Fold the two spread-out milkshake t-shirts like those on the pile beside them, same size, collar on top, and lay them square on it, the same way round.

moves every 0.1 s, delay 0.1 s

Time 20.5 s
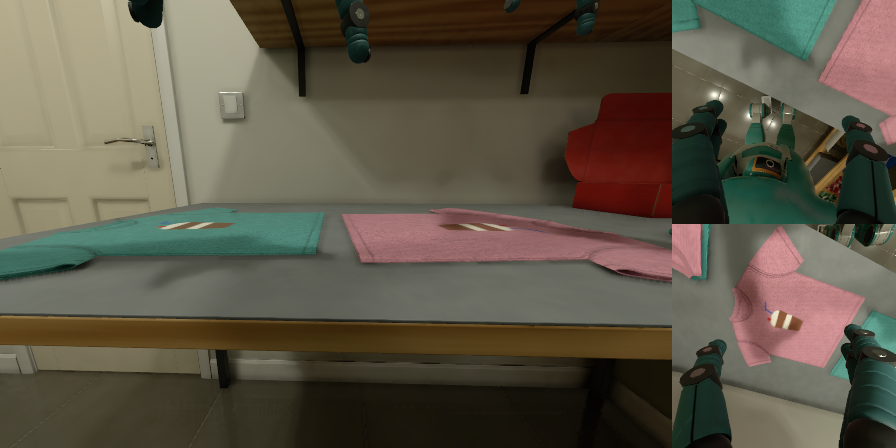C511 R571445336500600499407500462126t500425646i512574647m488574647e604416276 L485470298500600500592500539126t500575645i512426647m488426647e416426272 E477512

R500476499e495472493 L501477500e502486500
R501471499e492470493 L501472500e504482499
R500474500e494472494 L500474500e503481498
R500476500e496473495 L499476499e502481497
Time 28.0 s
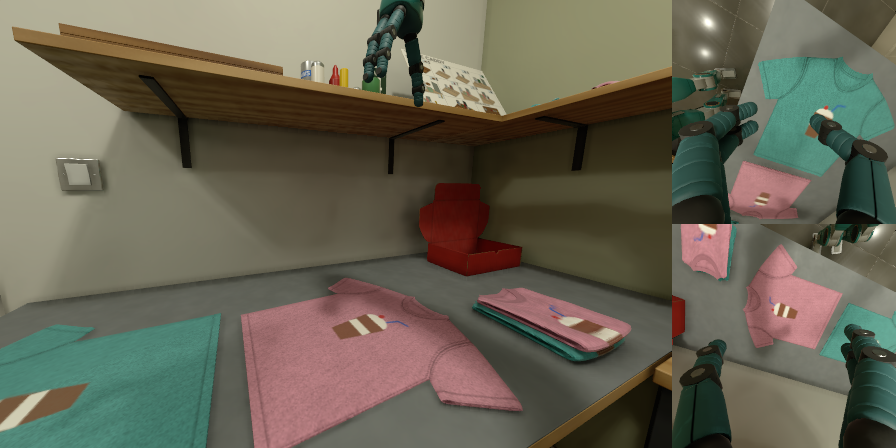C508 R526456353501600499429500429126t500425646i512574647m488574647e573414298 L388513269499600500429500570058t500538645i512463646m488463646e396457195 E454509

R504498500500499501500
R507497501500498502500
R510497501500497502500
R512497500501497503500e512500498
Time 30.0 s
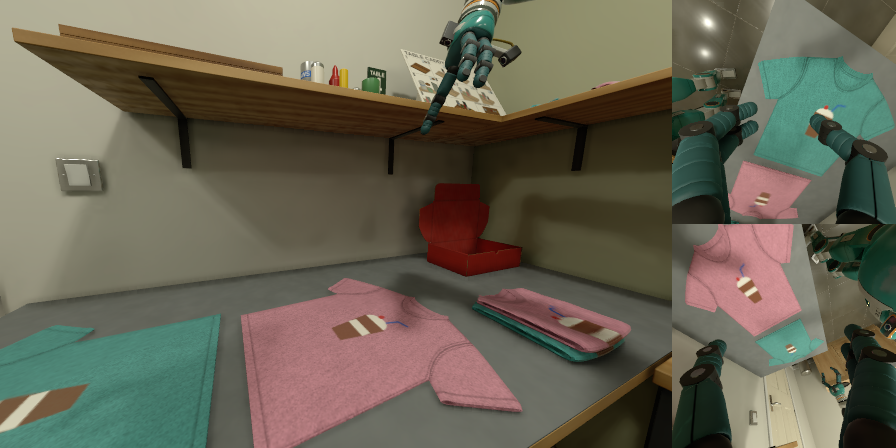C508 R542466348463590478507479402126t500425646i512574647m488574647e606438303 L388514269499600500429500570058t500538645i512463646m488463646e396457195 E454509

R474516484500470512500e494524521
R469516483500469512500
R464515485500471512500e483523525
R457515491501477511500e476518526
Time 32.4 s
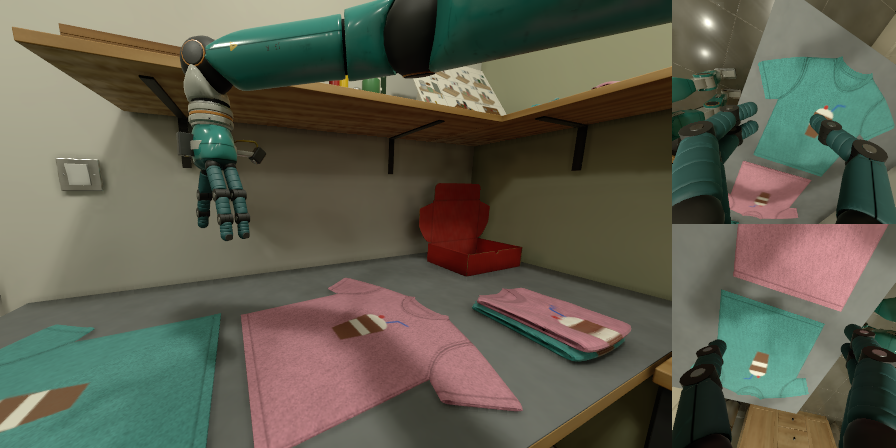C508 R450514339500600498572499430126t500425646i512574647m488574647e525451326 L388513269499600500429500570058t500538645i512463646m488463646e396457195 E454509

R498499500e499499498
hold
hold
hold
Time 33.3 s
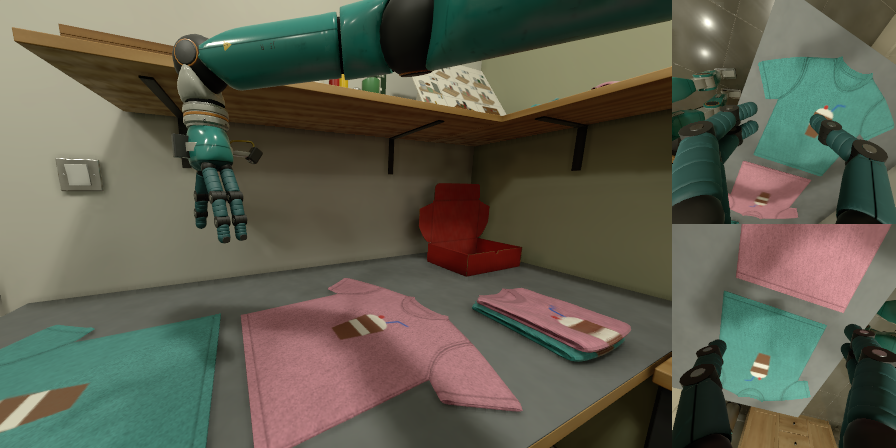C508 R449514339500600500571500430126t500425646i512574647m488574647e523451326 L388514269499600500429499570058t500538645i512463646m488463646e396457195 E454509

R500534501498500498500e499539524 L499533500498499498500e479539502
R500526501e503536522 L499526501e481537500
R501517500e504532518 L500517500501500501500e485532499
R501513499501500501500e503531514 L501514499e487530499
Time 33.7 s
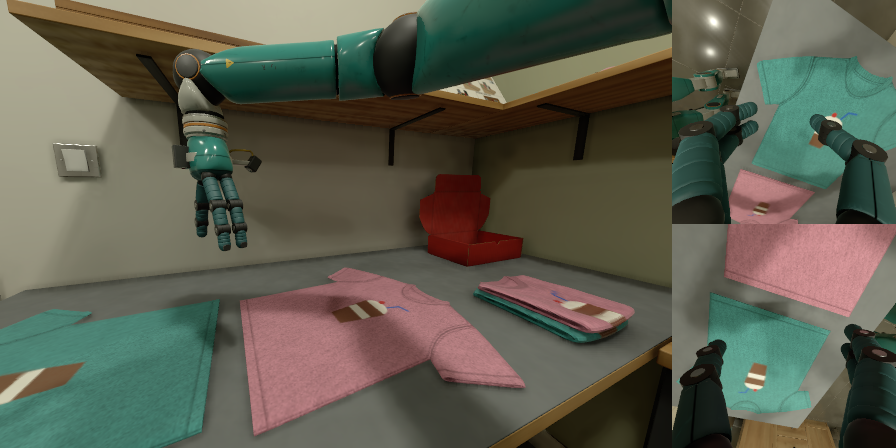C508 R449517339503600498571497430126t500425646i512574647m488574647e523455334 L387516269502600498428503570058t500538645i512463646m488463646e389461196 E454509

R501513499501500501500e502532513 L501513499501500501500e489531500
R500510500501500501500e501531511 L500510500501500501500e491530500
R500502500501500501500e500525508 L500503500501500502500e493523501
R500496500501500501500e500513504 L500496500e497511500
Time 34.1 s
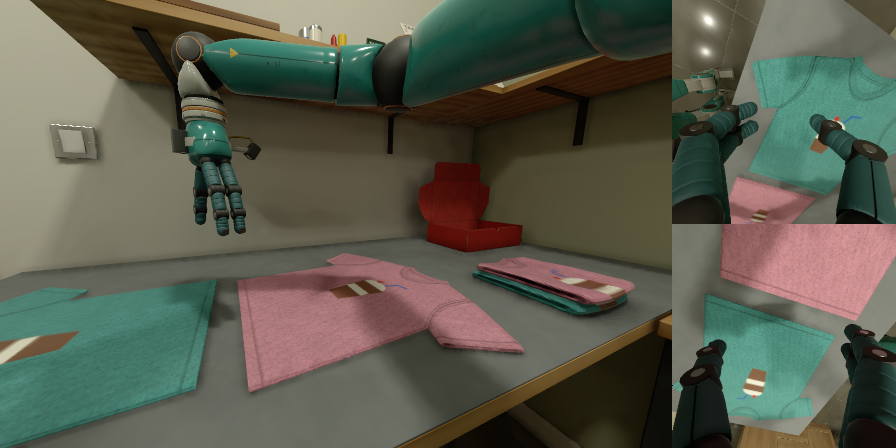C508 R448511340501600499572499430126t500425646i512574647m488574647e523457341 L386510270501600499428501570058t500538645i512463646m488463646e383463197 E454509

hold
hold
hold
hold
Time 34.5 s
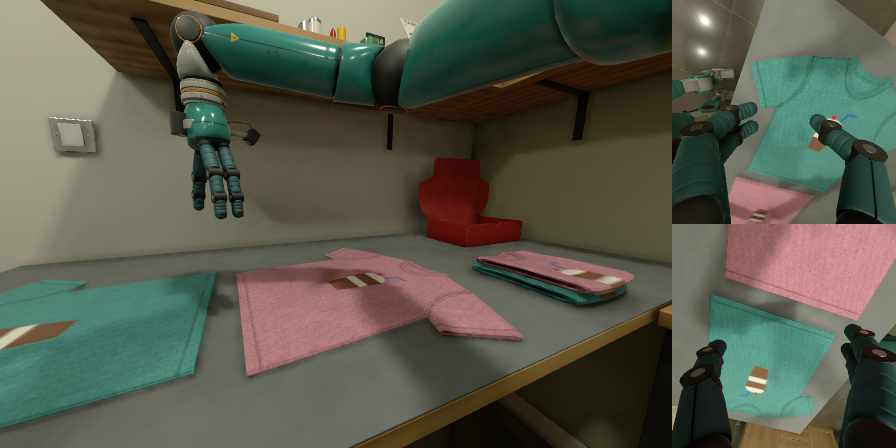C508 R448506341500600500572501430126t500425646i512574647m488574647e522457342 L386505270499600500428499570058t500538645i512463646m488463646e381462197 E454509

B500499498
B501495493
L501501500 B501489486
B501483479
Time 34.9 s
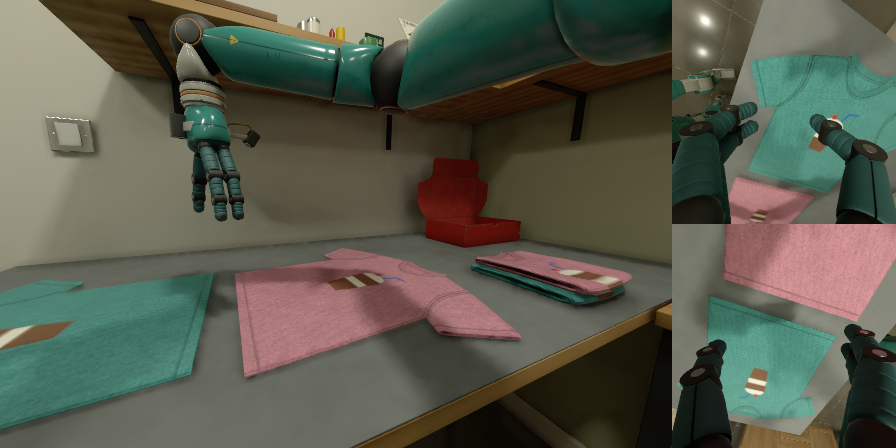C508 R448506341500600500572500430126t500425646i512574647m488574647e523457343 L386506270500600500428499570058t500538645i512463646m488463646e382462198 E454509

B502478472
B502473467
B502469462
B502467458
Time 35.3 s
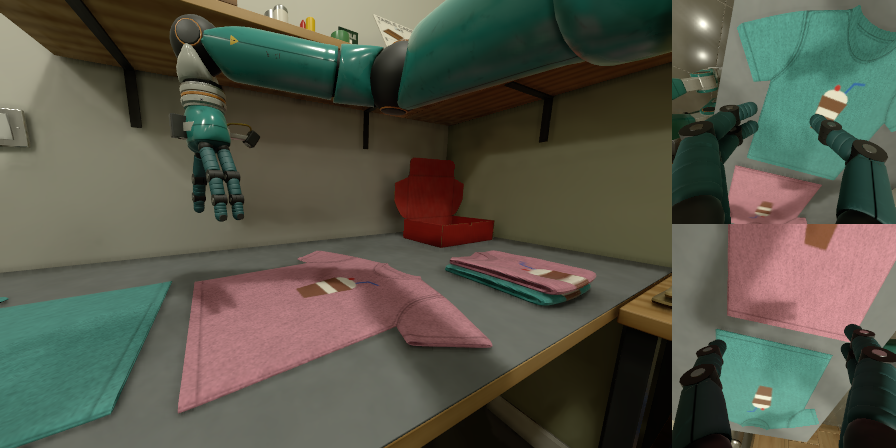C508 R448506341500600500572500430126t500425646i512574647m488574647e525457344 L386506270500600500428500570058t500538645i512463646m488463646e382462201 E454509

B503465456
B503464454
B502464454
B502465456
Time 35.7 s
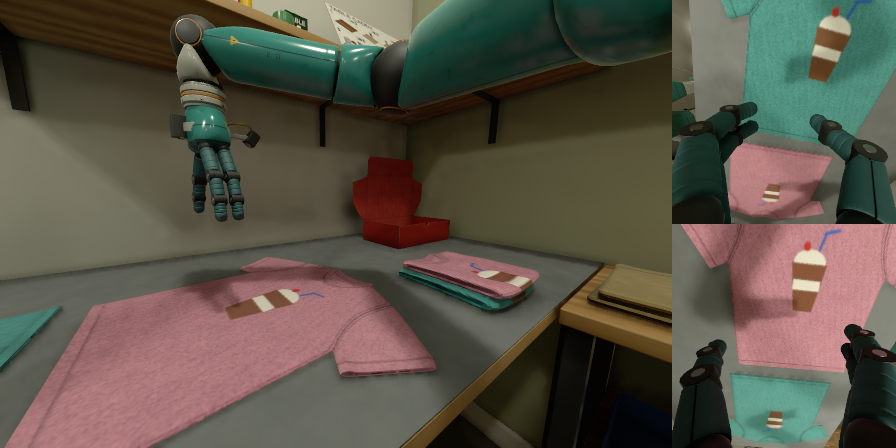C508 R448507341500600500572500430126t500425646i512574647m488574647e523457342 L386506270500600500428500570058t500538645i512463646m488463646e382462197 E454509

B502467459
B502470462
B502474466
B502479472
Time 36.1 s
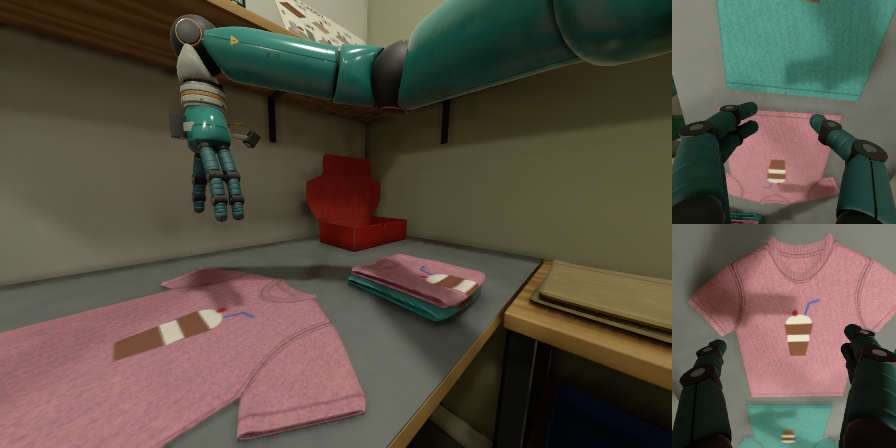C508 R448507341500600500572500430126t500425646i512574647m488574647e522457342 L386506270499600500428500570058t500538645i512463646m488463646e381462197 E454509

B502484479
B501489486
B500494493
hold
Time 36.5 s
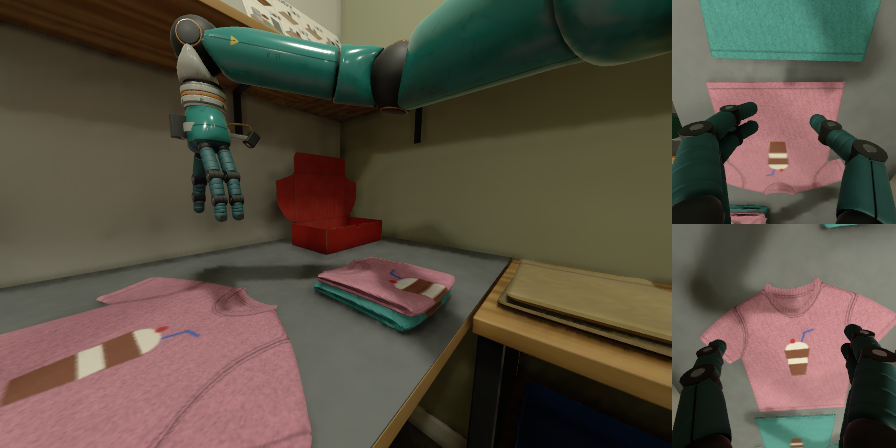C508 R448507341500600500572500430126t500425646i512574647m488574647e522457342 L386506270499600500428500570058t500538645i512463646m488463646e381462197 E454509

hold
hold
R500500500
hold
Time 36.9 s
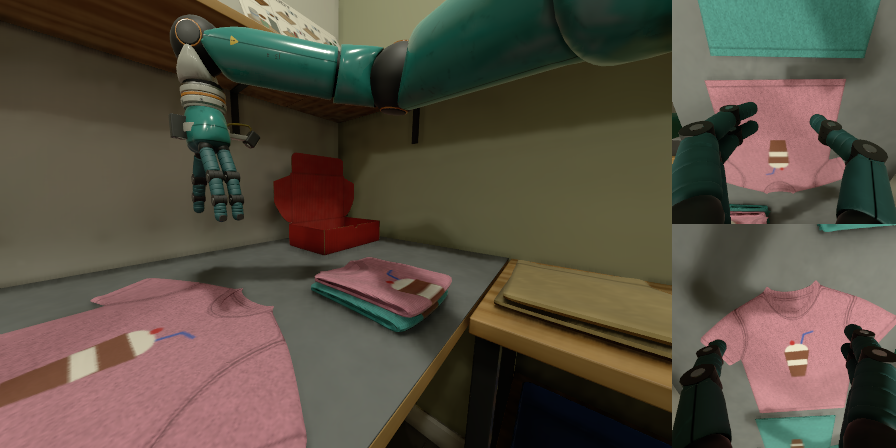C508 R448507341500600500572500430126t500425646i512574647m488574647e522457342 L386506270499600500428500570058t500538645i512463646m488463646e381462197 E454509

hold
hold
hold
E512506
E538519
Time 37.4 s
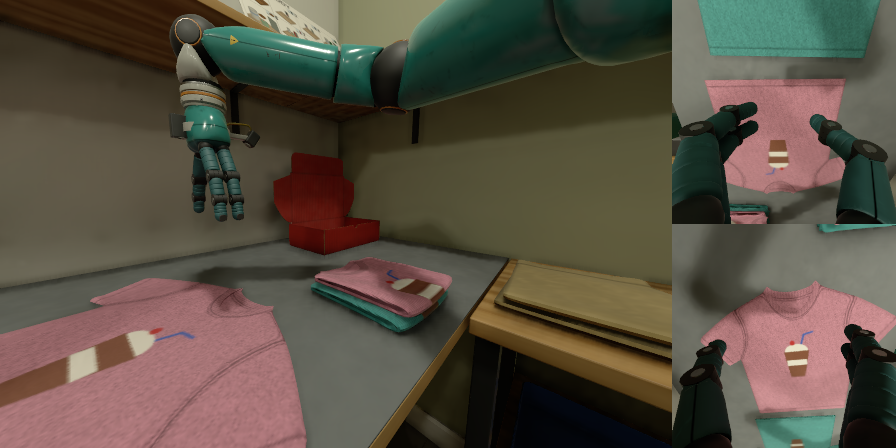C508 R448506340500600500572500430126t500425646i512574647m488574647e522457342 L386506270500600500428500570058t500538645i512463646m488463646e381462197 E454509

E572536
E603551
E622561
E624562
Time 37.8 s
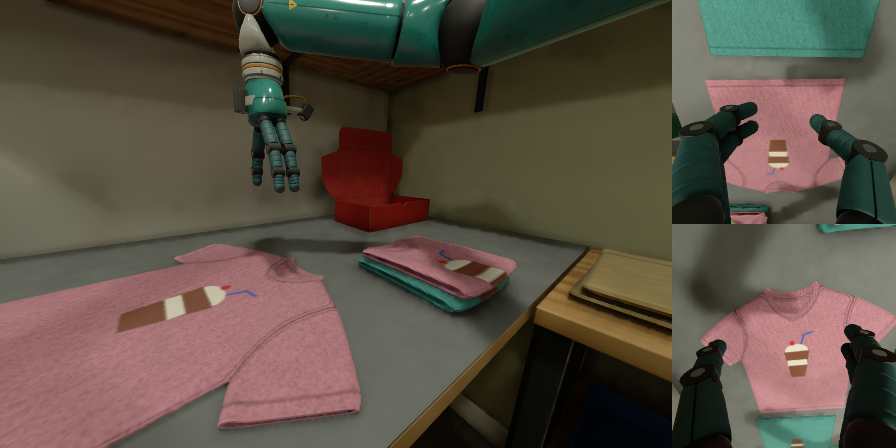C515 R477504349500600500552500415126t500425646i512574647m488574647e550454333 L400503296500600500447500585058t500538645i512463646m488463646e378459226 E468516

E610555
E580540
hold
hold
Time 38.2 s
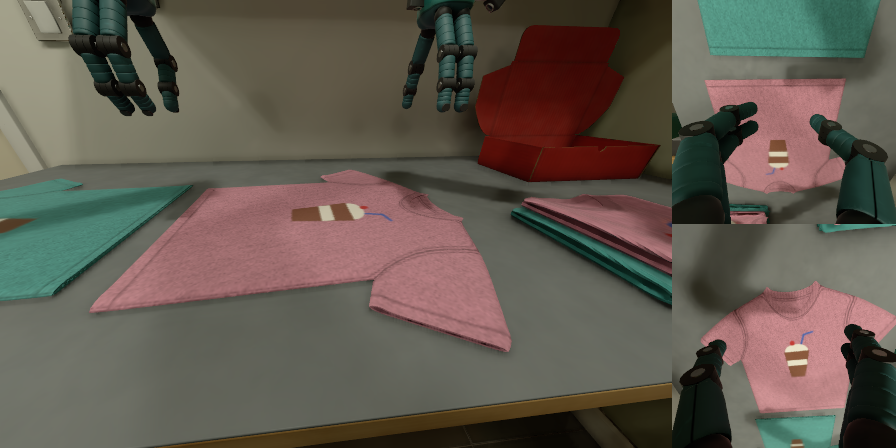C529 R537498346500600500507500400126t500425646i512574647m488574647e593449297 L444498334500600500493500600058t500538645i512463646m488463646e392454283 E496529

hold
hold
hold
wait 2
R500501502t500507500i500493500m500493500 L500501502
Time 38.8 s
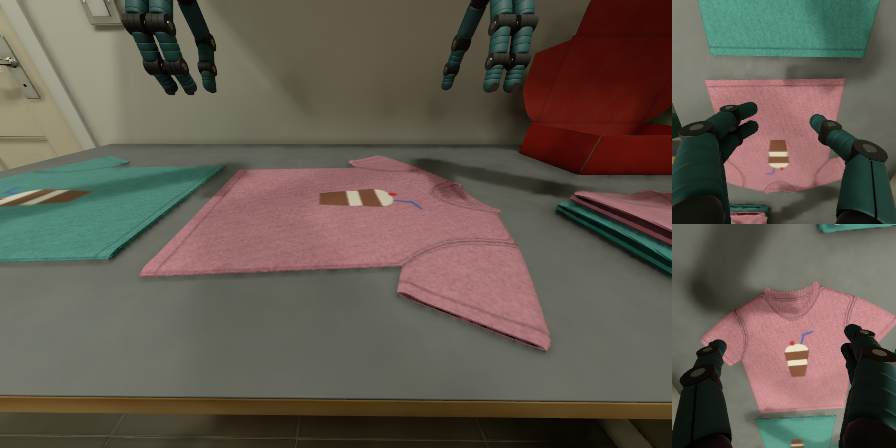C531 R545497343500600500500500400126t500425646i512574647m488574647e598448291 L451497338500600500500500600058t500538645i512463646m488463646e396453291 E500531

R500503505t500512500i500488500m500488500 L500503505
R500506508t500511500i500489500m500489500 L500506508
R500508510500499500500t500509499i500490499m500490499 L500508510500499500500
R500509512t500507500i500489500m500489500 L500510512
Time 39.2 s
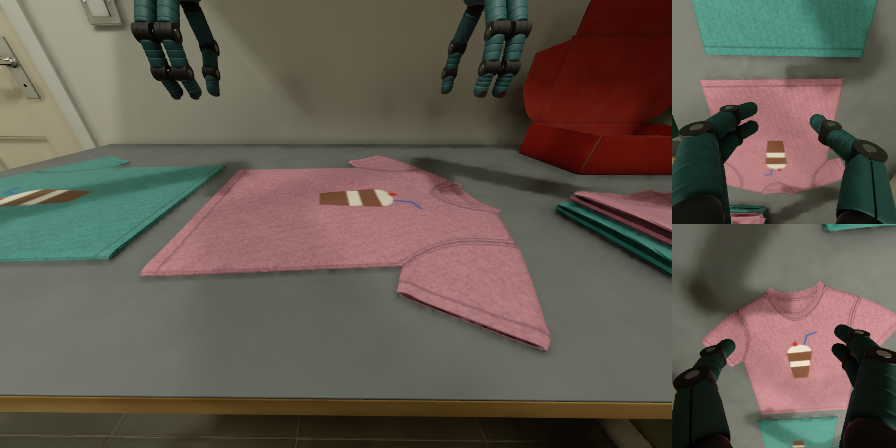C531 R545499345500600500500500400108t500436646i512562647m488562647e597449292 L451499341500600500500500600058t500538645i512463646m488463646e397454291 E500531

R500511514t500506500i500489500m500489500 L500511514
R500512515500499500500t500506500i500488500m500488500 L501512515500499500500
R500513515t500506500i500489500m500489500 L501513515
R500514513t500507500i500489500m500489500 L500514513
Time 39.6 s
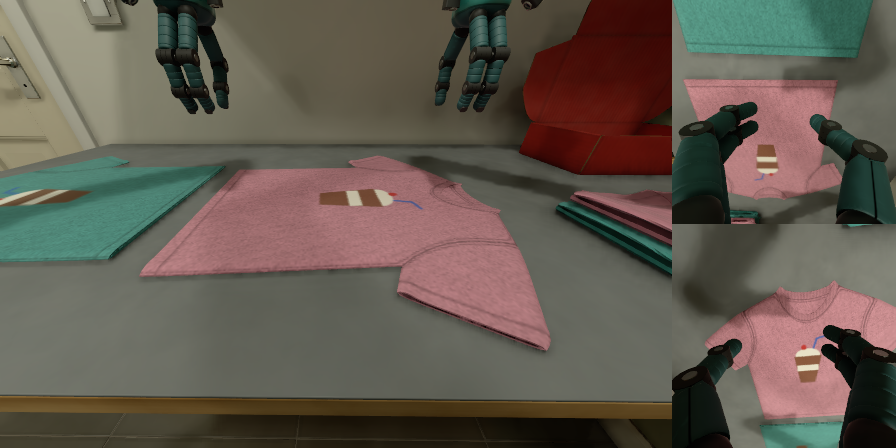C531 R544504351500600500502500400088t500444646i512549647m488549647e593451294 L451504347500600500498500600058t500538645i512463646m488463646e400456293 E500531

R500514512501499500500t500508500i500490500m500490500 L500514512500499500500
R501514511t500509500i500495500m500495500 L500515511
R500515510500499500500t500509500i500496500m500496500 L500515510501499500500
R500515509t500509500 L500515509
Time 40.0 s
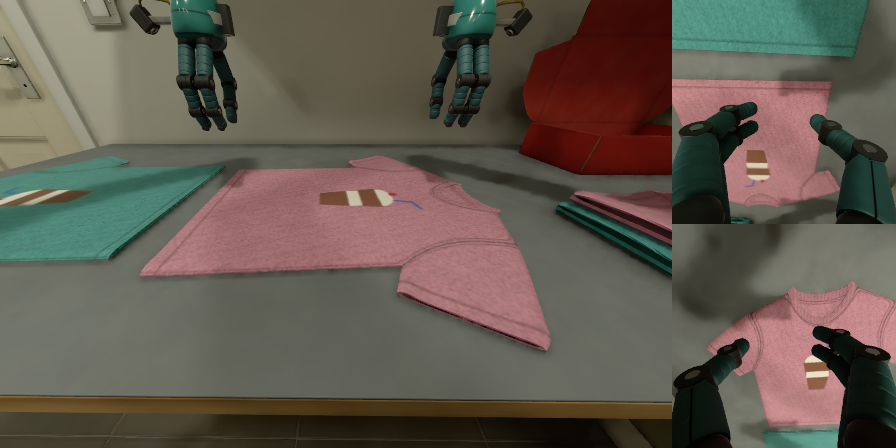C531 R545510356500600500503500400069t500453646i512539647m488539647e590454296 L451510352500600500497500600058t500538645i512463646m488463646e403459295 E500531

R500515508t500499500i500497500m500497500 L500515508500499500500
R500515506500499500500t500509499i500490499m500490499 L500515506
R500516505t500502500i500499500m500499500 L501516505500499500500
R500516503501499500500t500511499i500494499m500494499 L501516503
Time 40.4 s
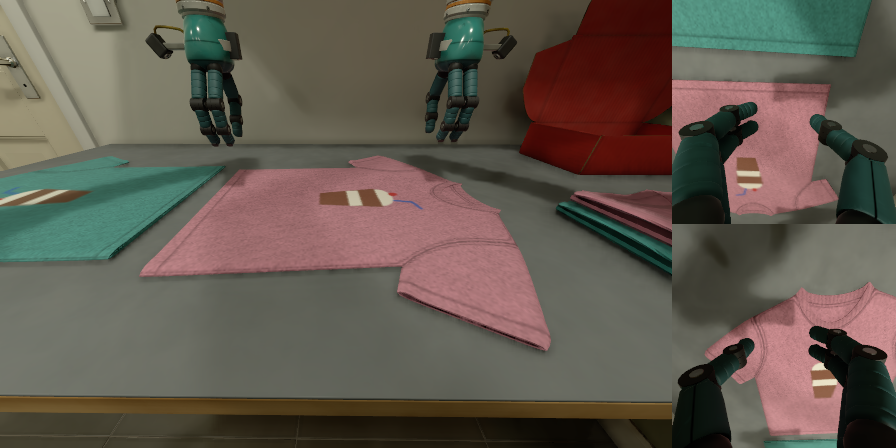C531 R545517360500600499504499400056t500460646i512534646m488534646e587458297 L451517355500600500496500600058t500538645i512463646m488463646e405462296 E500531

R500516502t500501500i500504500m500504500 L500516502
R500516501t500499500 L500516501
R500517500t500497500 L500517500
R500516500 L500517500
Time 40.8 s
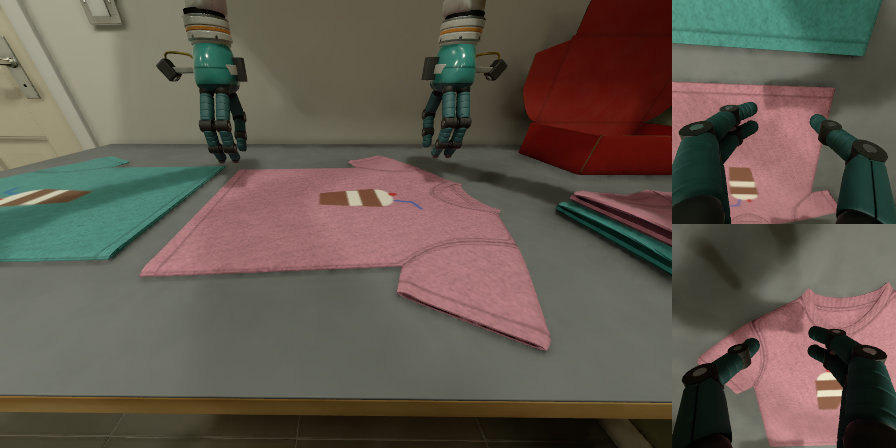C531 R545524360500600500505500400055t500463645i512535646m488535646e586461298 L451524356500600500495500600058t500538645i512463646m488463646e406465297 E500531

R500516500 L500516500
R500515500 L500514500
R500512500 L500512500500499499500
R500508500 L500509500
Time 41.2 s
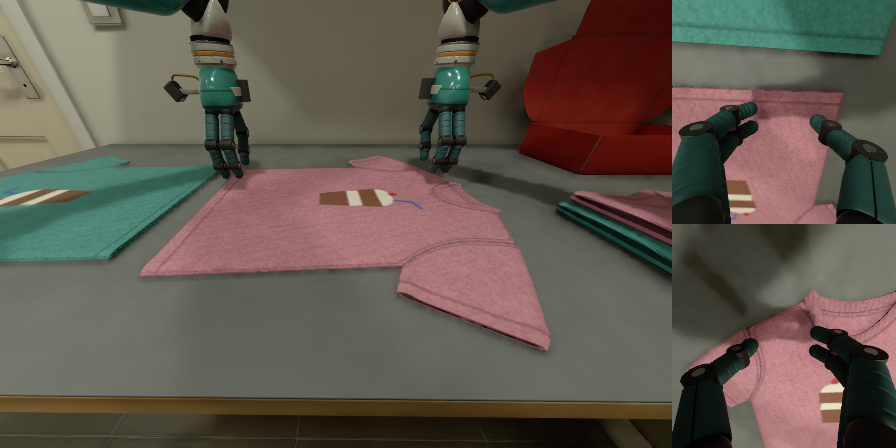C531 R545530360500600500505500400057t500462645i512536646m488536646e586465298 L451530356500600500495500600058t500538645i512463646m488463646e406469296 E500531

R500506500 L500506500500500500500
R500504500 L500503500
hold
hold
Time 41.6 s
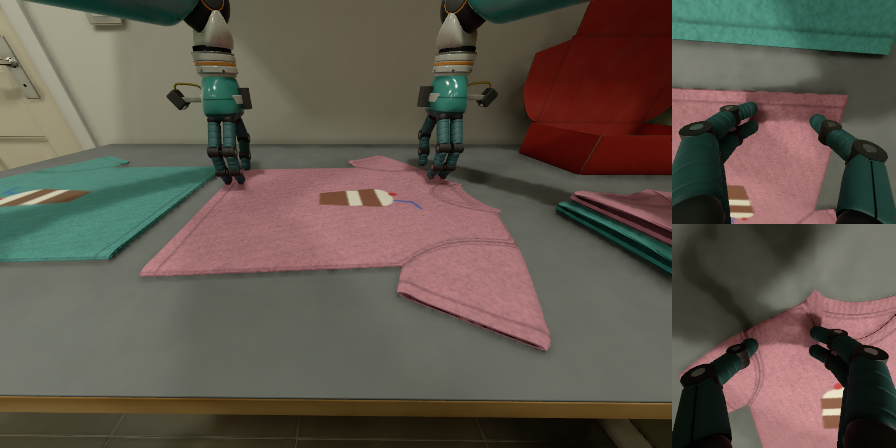C531 R545533360500600500505500400057t500462645i512536646m488536646e586466298 L451532356500600500495500600058t500538645i512463646m488463646e406470296 E500531

hold
R500500500 L500501499
R500502500 L500502500
R500503500 L499503500
R500504500 L500503500
R500503500 L500503500
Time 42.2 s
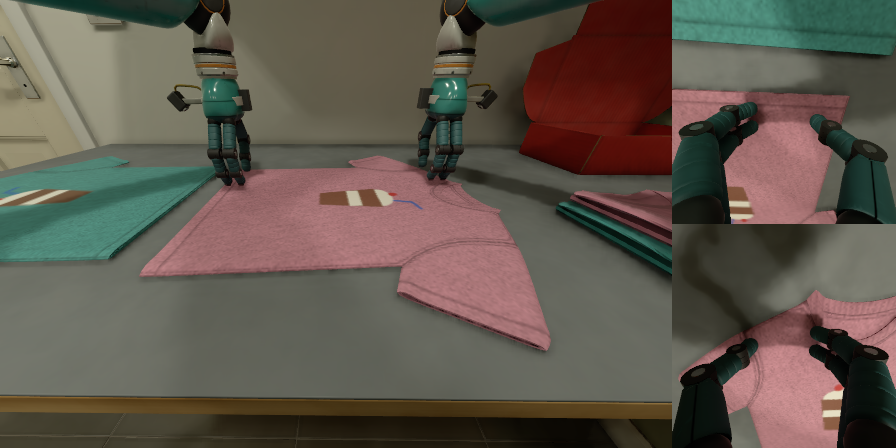C531 R545533360500600500505500400057t500462645i512536646m488536646e585467298 L451533356500600500495500600058t500538645i512463646m488463646e406471296 E500531

R500503500 L500503500
R500503500 L500504500
R500504500 L500503500
R500504500 L500503500
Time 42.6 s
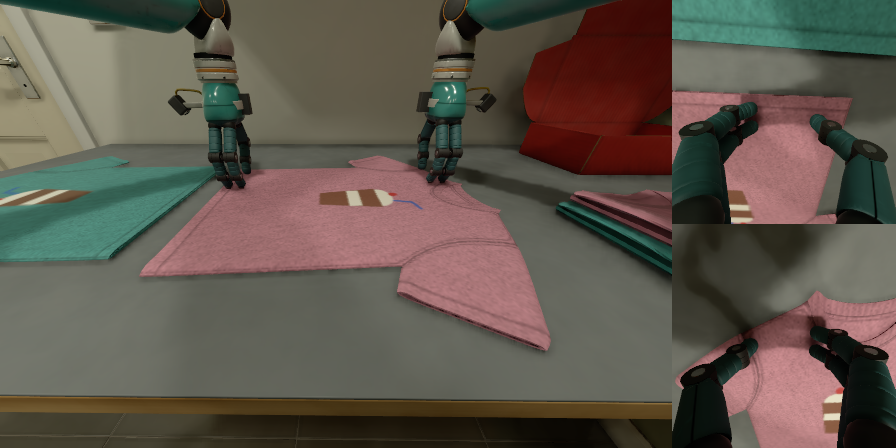C531 R545535360500600500505500400057t500462645i512536646m488536646e585467298 L451535355500600500495500600058t500538645i512463646m488463646e407471296 E500531

R500504500 L500503500
R500504500 L500504500
R500504500
hold
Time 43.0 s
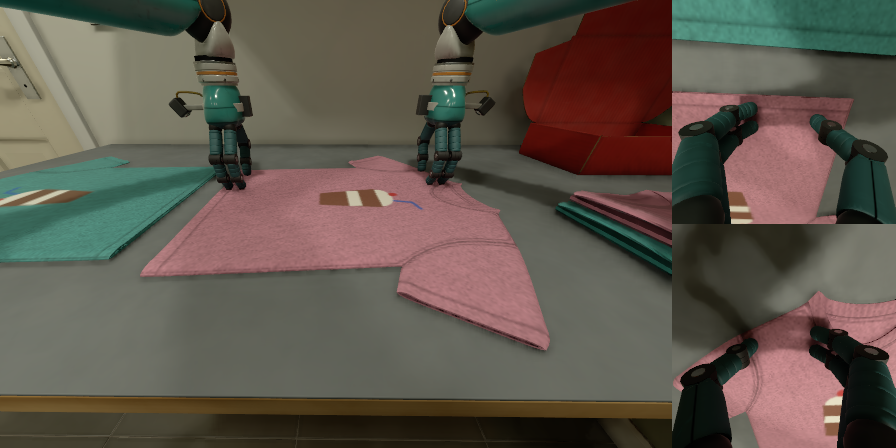C531 R545536360500600500505500400057t500462645i512536646m488536646e585468298 L451535356500600500495500600058t500538645i512463646m488463646e407472296 E500531

R500505501i500501501m500501501
R500504501
Ri500501501
Lt500501500i500499501
R500504500 L500503500m500499501
Rm500501500
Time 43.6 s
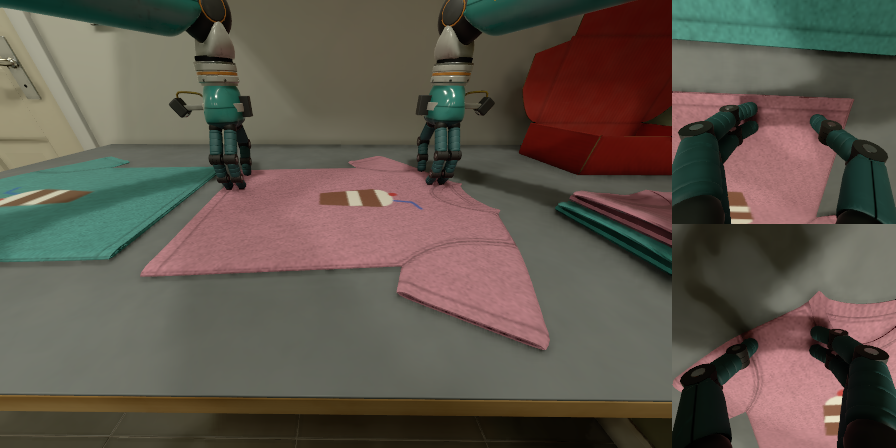C531 R545536360500600500505500400057t500462645i512537646m488537647e585468298 L451535356500600500495500600058t500538645i512463647m488463647e407472296 E500531

hold
R500503500
Lt500500501
hold
Ri500502501
Rm500502501
Rt500505500i500495500m500495500 Lt500495500i500505500m500505500
R500504500
Rt500505500 Lt500494500
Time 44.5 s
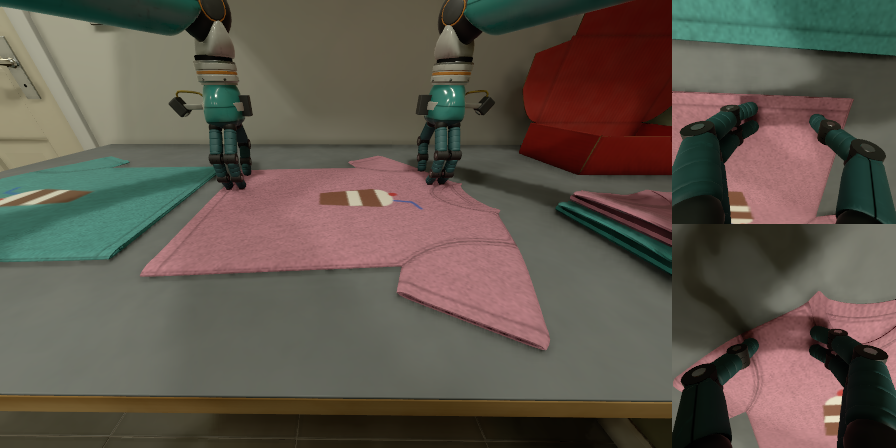C531 R545536360500600500505500400055t500464645i512536647m488536647e585468298 L451535356500600500495500600056t500537646i512464647m488464647e407472296 E500531

Rt500505500i500495500m500495500 L500504501t500494500i500505500m500505500
Rt500505500i500495500m500495500 Lt500494500i500505500m500505500
Rt500505500 Lt500494500i500505500m500506500
Rt500505500i500495500m500495500 Lt500494500i500505500
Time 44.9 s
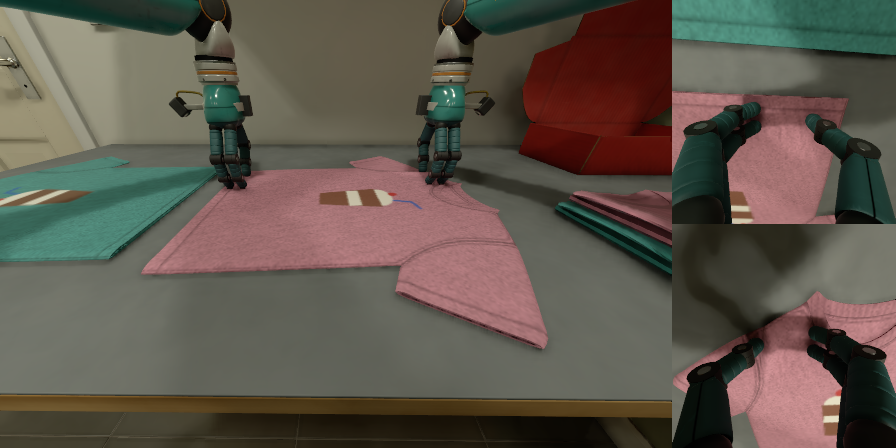C531 R545536360500600500505500400049t500469646i512535647m488534647e585468298 L451535356500600500495500600049t500533646i512467647m488467647e407472296 E500531

Rt500505500i500495500m500495500 Lt500493500i500506500m500506500
Rt500505500m500495500 Lt500493499m500506500
Rt500505500i500501500m500501500 L500504500t500493499i500506500m500506500
Rt500505500i500501500m500501500 Lt500493499i500506499m500506499
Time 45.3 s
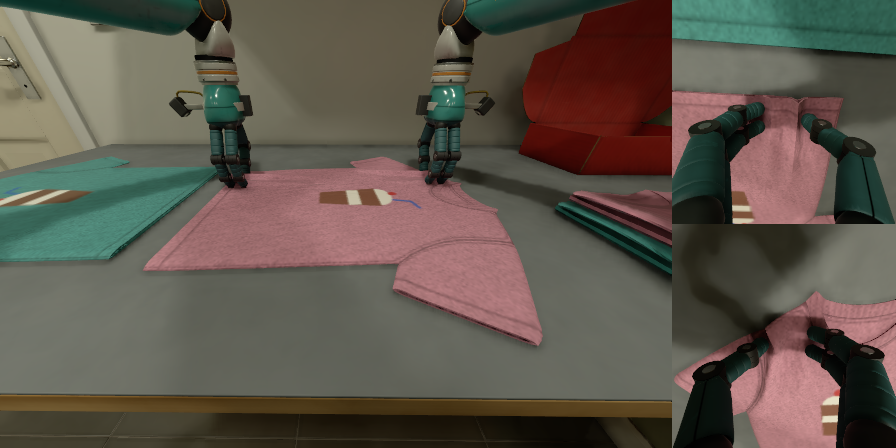C531 R545536360500600500505500400041t500475646i512533647m488532647e585468298 L451535356500600500495500600039t500527646i512471647m488471647e407472296 E500531

Rt500505500 Lt500494500i500506500m500506500
Rt500505500 Lt500494500i500506500m500506500
Rt500505500 L500503501t500494500i500505500m500506500
Rt500505500 Lt500494500i500506500m500506500
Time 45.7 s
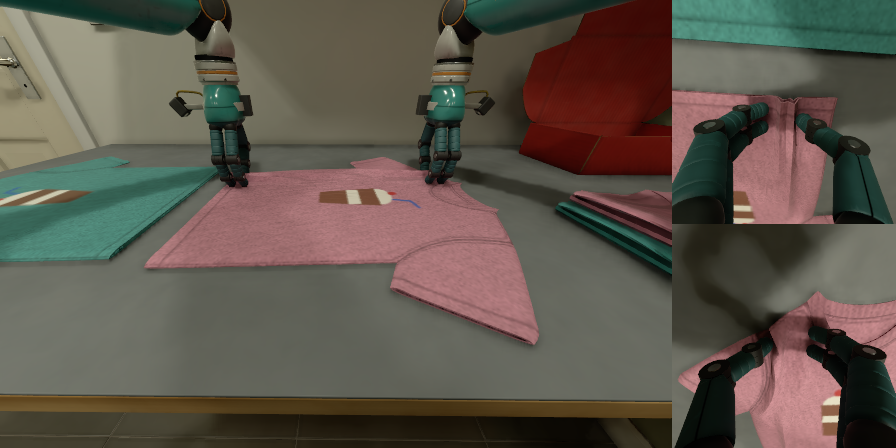C531 R544536360500600500505500400037t500480646i512534646m488533647e585468298 L451535356500600500495500600028t500521646i512476647m488475647e407472296 E500531

Rt500506500 Lt500494500i500506500m500506500
Rt500506500 Lt500494500i500506500m500506500
Rt500506500 Lt500494499i500506499m500507499
Rt500506499 Lt500493499i500506499m500507499
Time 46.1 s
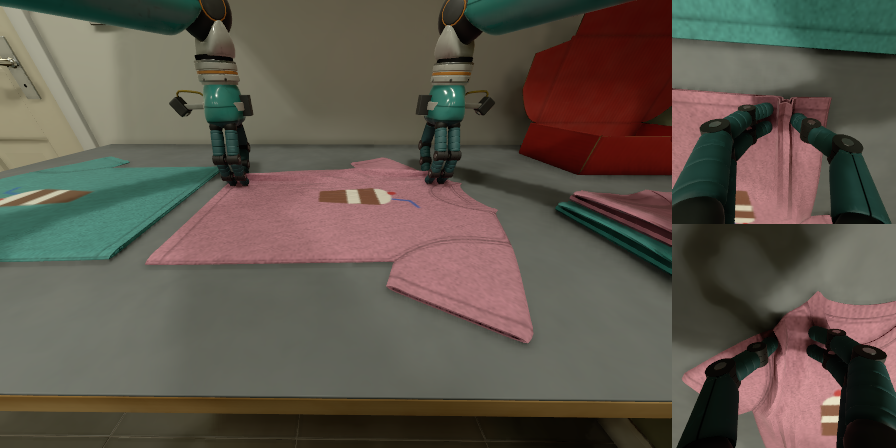C531 R544536361500600500505500400032t500485646i512535646m488533647e585468298 L451535356500600500495500600018t500515646i512481647m488480647e407472296 E500531

Rt500506499 Lt500494499i500506499m500507499
Rt500506499 L499504500t500495500i500505500
Rt500505500 Lt500495500i500504500m500506500
Rt500504500 Lt500495500i500505500
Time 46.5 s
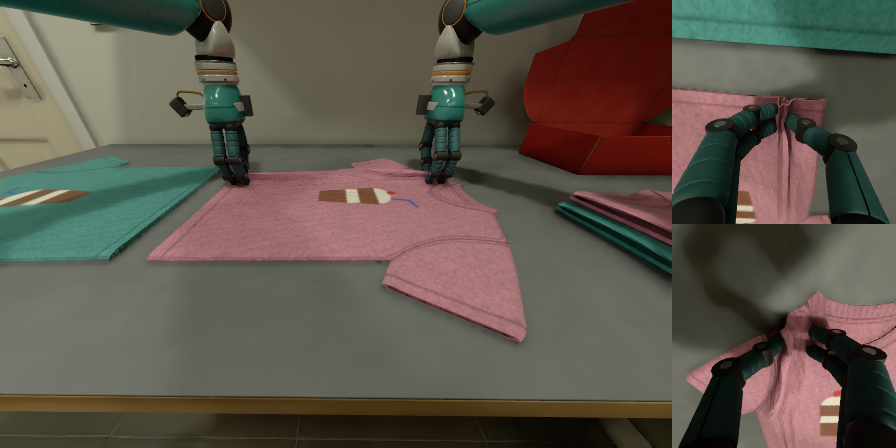C531 R544536360500600500505500400026t500491645i512535646m488533647e585468298 L451535356500600500495500600007t500510646i512486647m488485647e407472296 E500531

Rt500504500 Lt500499500i500505500m500506500
Rt500505500 Li500505500m500507499
Rt500505500 Li500506500m500507499
R500505500t500505498i500495500m500495500 Li500506499m500502499
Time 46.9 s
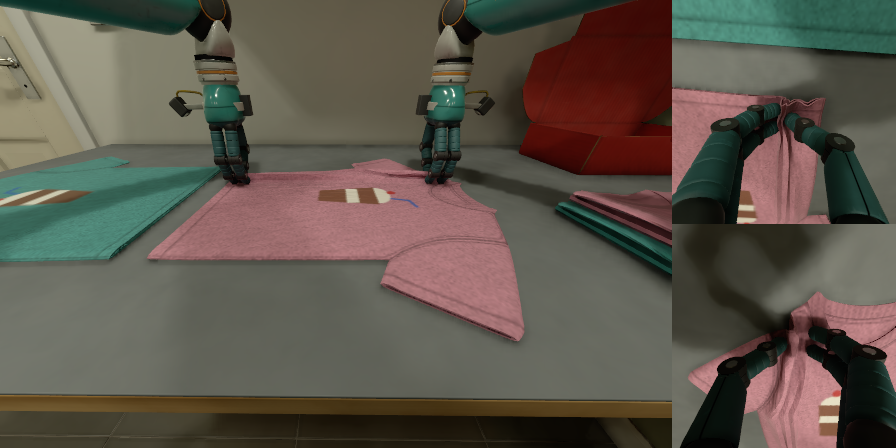C531 R545536361500600500505500400021t500496646i512535646m488533647e585468298 L451535356500600500495500600003t500509646i512489647m488488647e407472296 E500531

Rt500514492i500486498m500486498 L499504501i500507499
Rt500522485i500478495m500478494 Lt500493497i500505498m500506498
R501504501t500521485i500477494m500477493 Lt500483492i500512494m500514495
Rt500515490i500482495m500482495 Lt500475485i500519489m500521490
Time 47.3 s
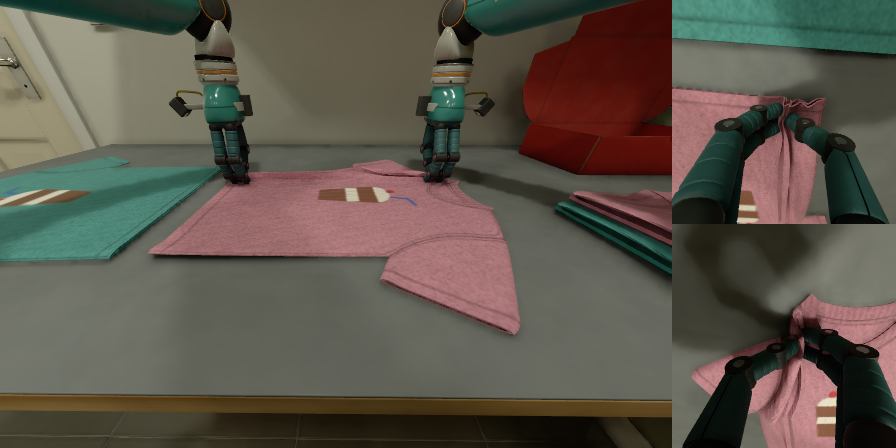C531 R545536360500600500505500400000t500508639i512525645m488524645e585468298 L451535356500600500495500600001t500509646i512492647m488490647e407472296 E500531

R500503501 Lt500473483i500521489m500521489
Ri500484496 L500503500t500474484
R500504501i500483496m500482495
Rt500516489i500483495m500481494 L500504500
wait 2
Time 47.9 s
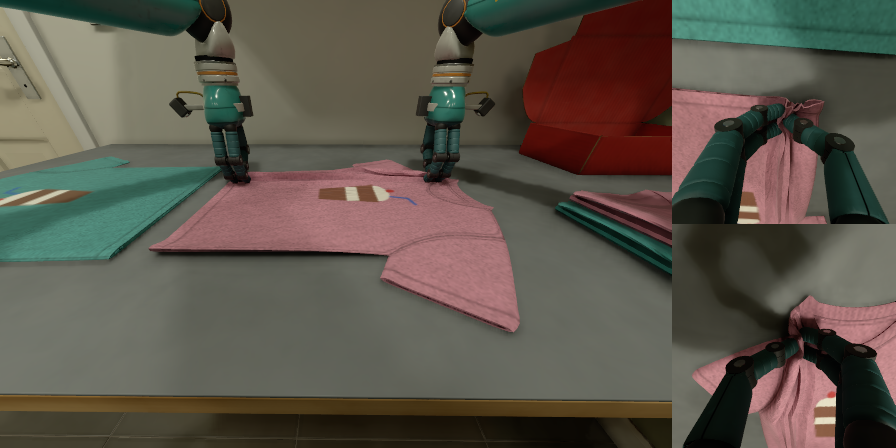C531 R545536360500600500505500400000t500507641i512524645m488524645e585468298 L451535356500600500495500600000t500507645i512493646m488492646e407472296 E500531

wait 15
R500504501 L500505500
hold
L500504500
hold
hold
hold
hold
hold
R500500501 L500501500500500500500
R500497500 L499497500
R500492500501500500500 L499492501501500500500
R500486499502501500500 L500487501501501500500
R501482499 L499483500502501500500
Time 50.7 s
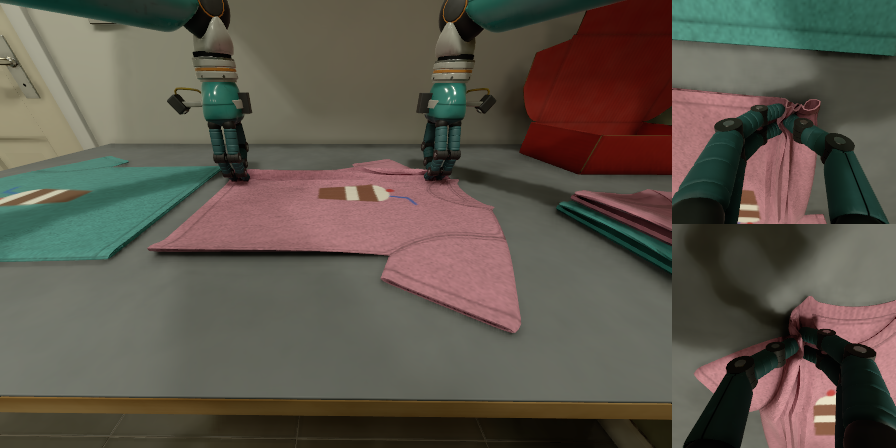C531 R545534360500600500505500400000t500507641i512524645m488524645e586467297 L451533356500600501495499600000t500507645i512493646m488492646e406471296 E500531

R500480499502501500500 L499481501502501500500
R500477499 L499478502502501500500
R500475500502501499500 L500475502502501500500
R500473500505501500500 L499474502504501500500
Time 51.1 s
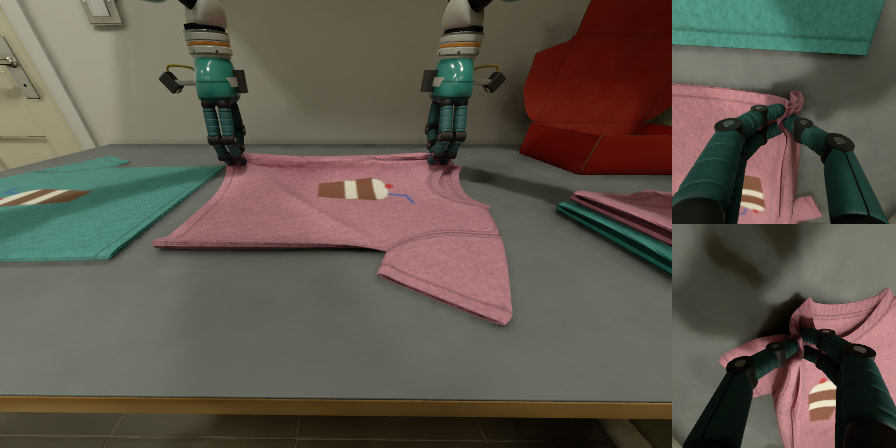C531 R545526360500600503503503400000t500507641i512524645m488524645e588463297 L451525356500600504497496600000t500507645i512493646m488492646e405467296 E500531

R500473500507501500500 L499473503506501500500
R501471502508501500500 L500473503508501500500
R500472503508501500500 L500474504509501500500
R500472505509500500500 L500474506509501500500
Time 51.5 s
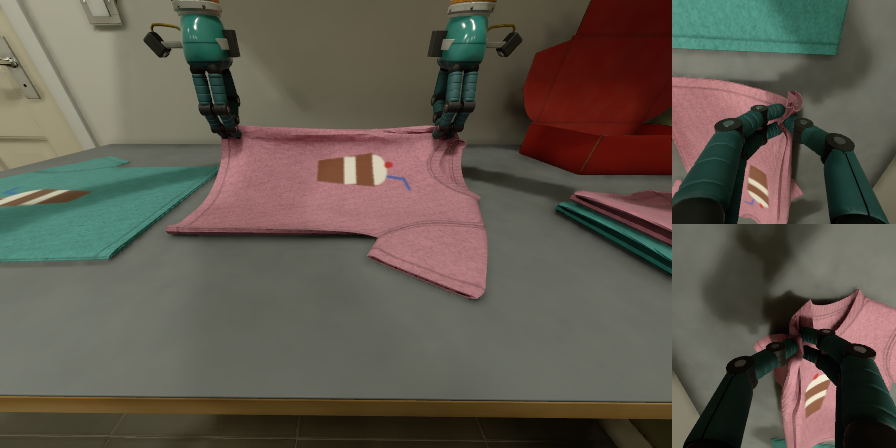C531 R545513360500599513502513401000t500507641i512524645m488524645e592457295 L451513358500599512498488599000t500507645i512493646m488493646e402461295 E500531

R500472507510501500500 L500474507509500500500
R501473508510501500500 L500474508510500500500
R500473508509501500500 L500474509510501500500
R500473509509501500500 L500474509510501500500
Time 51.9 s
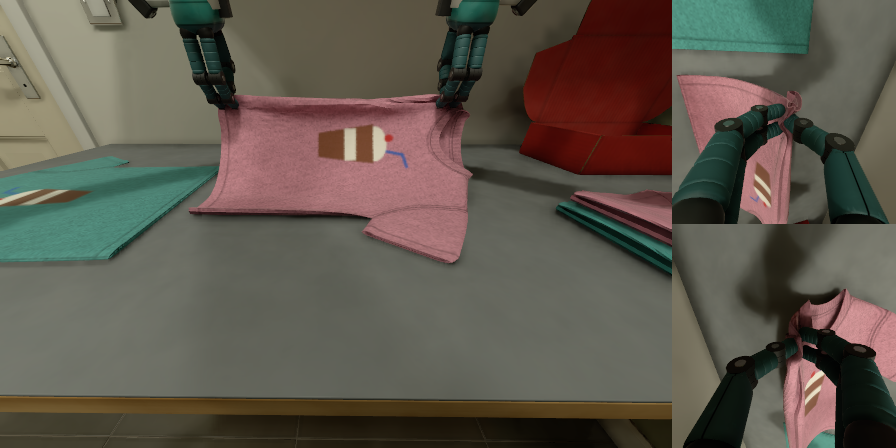C531 R545501364500596527501527404000t500507641i512523645m488524645e595451293 L451502361500596526499474596000t500507645i512493646m488493646e399456293 E500531

R500473510510500500500 L500474510510501500500
R501473510510500500500 L500474510510501500500
R500474510510501500500 L500475510509501500500
R500473510510501500500 L500475510510500500500
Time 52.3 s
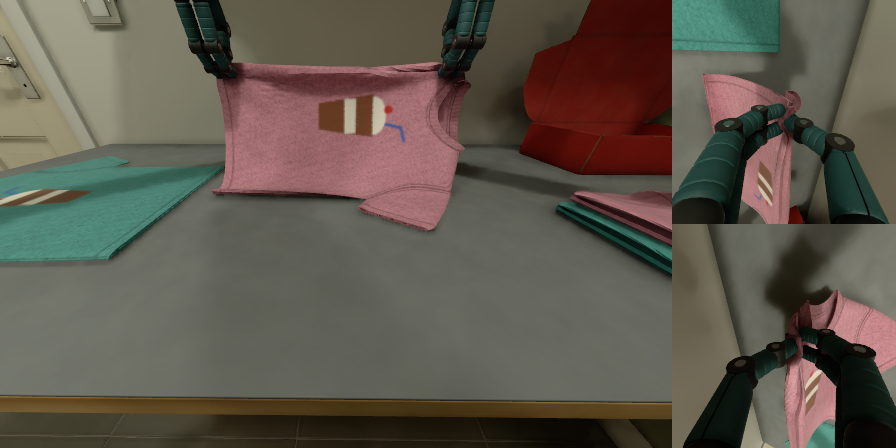C531 R545489368501592540500540408000t500507641i512523645m488524645e596447291 L451490365501591540501460591000t500507645i512493646m488493646e398452292 E500531

R500474509511500500500m500481494 L500476510511500500500
R500474510512500500500 L500475510512500500500
R500474510512500500500 L500475511513500500500
R501475510512500500500 L500476512513500500500
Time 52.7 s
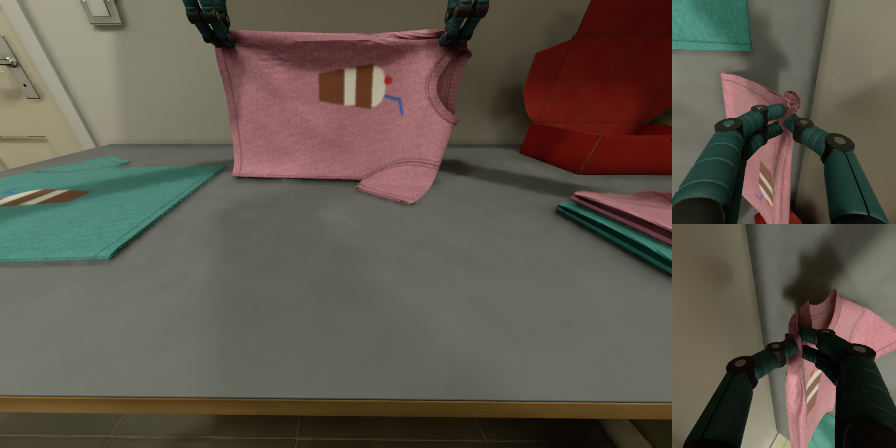C531 R545478373501584555499555416000t500507641i512523645m488524645e597444290 L451479370501584554501446584000t500507645i512494646m488493646e396449291 E500531

R501475511513500500500 L500476512512500500500
R501475512513500500500 L500476513512500500500
R500475513513500500500e501491497 L500476514512500500500i500519490
R500476512512500500500e500492498 L500477514512500500500
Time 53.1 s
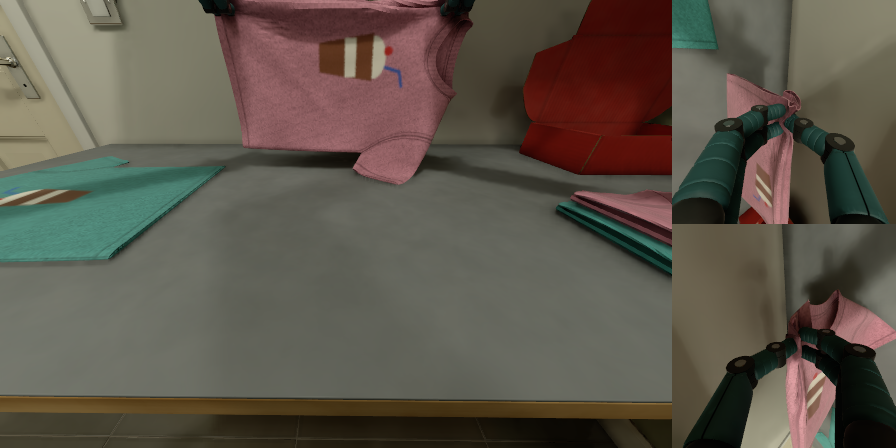C531 R545466378501572569499569428000t500507641i512523645m488524645e599442289 L451468376501572569501431572000t500507645i512494646m488493646e396447290 E500531

R500477512511500500500 L500478513512500500500
R500480511510500499500i500483495 L500482512511500500500
R500481510510500500500 L500482512510500499500
R501486509508500500500 L500487510508500499500
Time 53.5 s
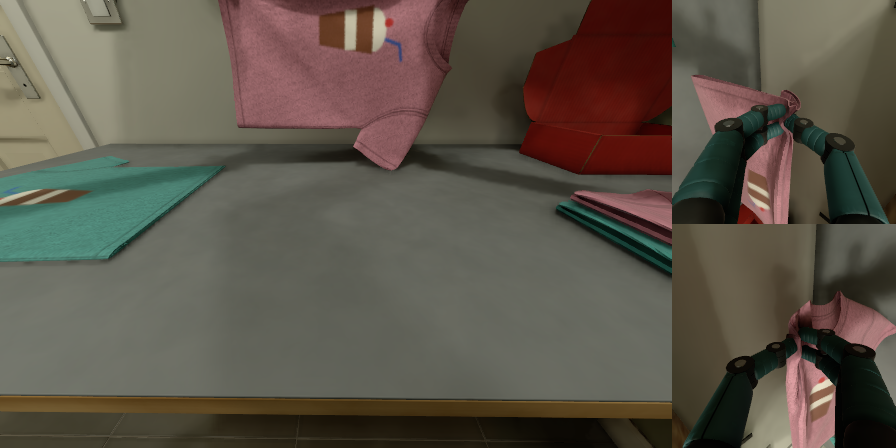C531 R545456383501560580500580440000t500507641i512523645m488524645e599439288 L451458382501560580501420560000t500507645i512494646m488493645e396446290 E500531

R501488508506500500500i500483494m500481494 L500489508506500500500e500496499
R500491506505500500500 L500491506505500500500
R500493504504500500500 L499493505504500500500
hold
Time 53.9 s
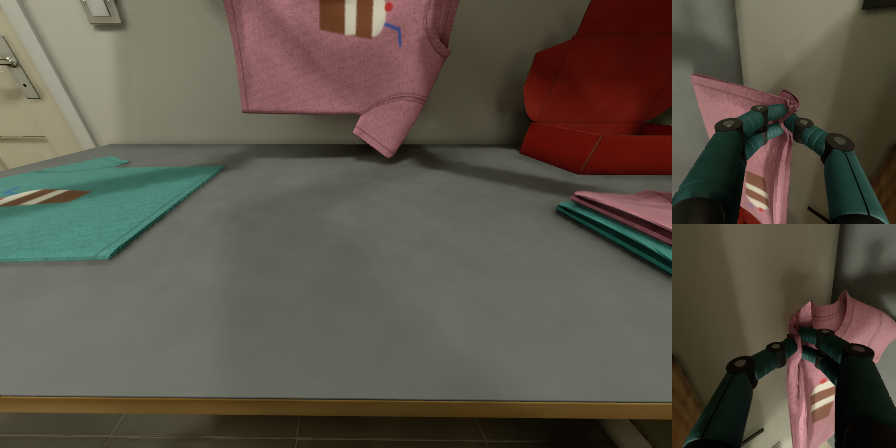C531 R545450387501551586500586449000t500507641i512523646m488523646e598439288 L451453386501551586501414551000t500507645i512494646m488493645e396445290 E500531

L500499501
R500500500
hold
hold
